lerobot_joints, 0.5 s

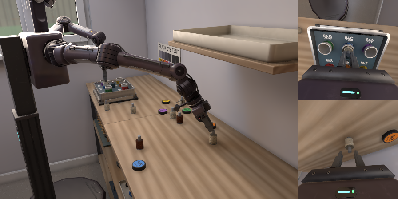R joints 96 69 -124 47 -43 6 122, 533 -743 84, 35 -35 -87, 70 72 0, 36. L joints 119 41 -124 111 -69 15 141, 455 193 139, -1 0 -100, 25 97 -1, 12. Torso joints 731. Base. Camera -225 -1463 587, 50 80 -33, 84 -55 -6
{"right_j1.pos": 96.4, "right_j2.pos": 68.8, "right_j3.pos": -124.3, "right_j4.pos": 46.8, "right_j5.pos": -43.1, "right_j6.pos": 6.2, "right_j7.pos": 121.7, "right_grip.pos": 33, "left_j1.pos": 118.7, "left_j2.pos": 41.4, "left_j3.pos": -124.2, "left_j4.pos": 110.6, "left_j5.pos": -69.0, "left_j6.pos": 15.0, "left_j7.pos": 141.4, "left_grip.pos": 11, "t1.pos": 731.0, "forward.pos": 0.0, "left.pos": 0.0, "turn_left.pos": 0.0}

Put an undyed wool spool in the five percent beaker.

{"right_j1.pos": 89.3, "right_j2.pos": 62.7, "right_j3.pos": -123.5, "right_j4.pos": 37.8, "right_j5.pos": -39.6, "right_j6.pos": 11.1, "right_j7.pos": 123.8, "right_grip.pos": 33, "left_j1.pos": 114.3, "left_j2.pos": 40.4, "left_j3.pos": -126.7, "left_j4.pos": 109.5, "left_j5.pos": -64.7, "left_j6.pos": 10.7, "left_j7.pos": 141.4, "left_grip.pos": 0, "t1.pos": 732.0, "forward.pos": 0.0, "left.pos": -0.2, "turn_left.pos": 0.0}
